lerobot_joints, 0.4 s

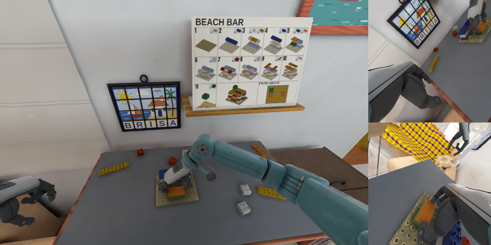R joints 55 33 -57 101 77 -72 -29, 444 -73 43, -7 -1 -100, 12 99 -2, 36, tips 15 11 112, 16 81 111, 6 45 65. L joints 90 84 -86 129 71 -53 26, 439 301 153, 0 0 -100, -91 42 0, 26, tips 15 -18 124, 15 -75 125, 6 -44 74. Torso joints 274. Base. Head -16 34. Camera 166 -24 548, 80 -23 -56, -28 -96 0
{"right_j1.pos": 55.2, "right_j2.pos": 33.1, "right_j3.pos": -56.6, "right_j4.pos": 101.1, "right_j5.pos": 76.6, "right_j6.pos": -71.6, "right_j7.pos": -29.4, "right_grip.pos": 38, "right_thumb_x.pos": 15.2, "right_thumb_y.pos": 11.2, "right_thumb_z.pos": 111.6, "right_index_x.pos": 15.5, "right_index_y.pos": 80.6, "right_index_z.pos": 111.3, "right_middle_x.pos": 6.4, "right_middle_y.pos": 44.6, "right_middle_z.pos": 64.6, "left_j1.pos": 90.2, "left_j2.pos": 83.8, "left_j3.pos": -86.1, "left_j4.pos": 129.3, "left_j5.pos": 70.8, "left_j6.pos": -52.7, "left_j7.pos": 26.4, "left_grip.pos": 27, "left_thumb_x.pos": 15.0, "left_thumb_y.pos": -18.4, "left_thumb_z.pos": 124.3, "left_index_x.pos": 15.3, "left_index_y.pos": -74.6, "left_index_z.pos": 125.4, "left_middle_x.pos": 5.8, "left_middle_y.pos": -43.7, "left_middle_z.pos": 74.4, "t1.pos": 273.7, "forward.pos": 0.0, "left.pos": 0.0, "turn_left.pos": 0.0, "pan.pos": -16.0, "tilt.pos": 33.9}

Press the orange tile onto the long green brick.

{"right_j1.pos": 55.5, "right_j2.pos": 33.2, "right_j3.pos": -56.2, "right_j4.pos": 101.5, "right_j5.pos": 77.1, "right_j6.pos": -72.1, "right_j7.pos": -29.1, "right_grip.pos": 43, "right_thumb_x.pos": 15.1, "right_thumb_y.pos": 7.1, "right_thumb_z.pos": 117.6, "right_index_x.pos": 15.2, "right_index_y.pos": 84.4, "right_index_z.pos": 117.3, "right_middle_x.pos": 6.4, "right_middle_y.pos": 44.6, "right_middle_z.pos": 64.5, "left_j1.pos": 90.1, "left_j2.pos": 83.8, "left_j3.pos": -86.1, "left_j4.pos": 129.3, "left_j5.pos": 70.7, "left_j6.pos": -52.7, "left_j7.pos": 26.5, "left_grip.pos": 27, "left_thumb_x.pos": 15.2, "left_thumb_y.pos": -17.9, "left_thumb_z.pos": 124.3, "left_index_x.pos": 15.1, "left_index_y.pos": -74.5, "left_index_z.pos": 125.3, "left_middle_x.pos": 5.7, "left_middle_y.pos": -43.7, "left_middle_z.pos": 74.6, "t1.pos": 273.9, "forward.pos": -0.2, "left.pos": -0.2, "turn_left.pos": 0.0, "pan.pos": -15.9, "tilt.pos": 33.9}
